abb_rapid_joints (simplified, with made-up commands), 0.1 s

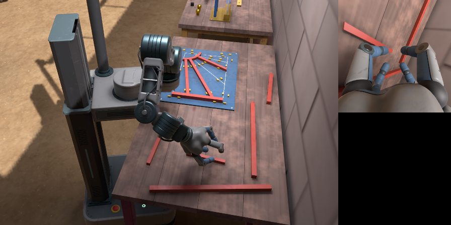R joints 7 99 44 95 -63 48 -29, 355 -374 85, 67 17 -72, 67 -56 49, 49, tips 0 -34 157, 34 0 157, 0 34 158, -35 0 158. Torso joints 578. Base. Camera 100 -1155 980, 9 74 -66, 99 -12 0
MoveAbsJ [6.8,99.3,43.6,95.3,-62.6,47.6,-29.0], v10, fine, tool0;
g_MoveTo 48.9;
Set_thumb [0.0,-34.0,157.2];
Set_index [34.4,0.0,157.2];
Set_middle [0.0,33.9,157.6];
Set_ring [-34.6,0.0,157.6];
Set_torso [578.3];
Set_base [0.0,0.0,0.0];

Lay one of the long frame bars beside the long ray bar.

MoveAbsJ [10.0,97.4,47.3,90.0,-60.9,42.4,-23.3], v300, fine, tool0;
g_MoveTo 48.8;
Set_thumb [0.0,-34.1,157.1];
Set_index [34.7,0.0,157.1];
Set_middle [0.0,34.3,157.7];
Set_ring [-34.7,0.0,157.8];
Set_torso [584.1];
Set_base [0.1,0.0,0.0];
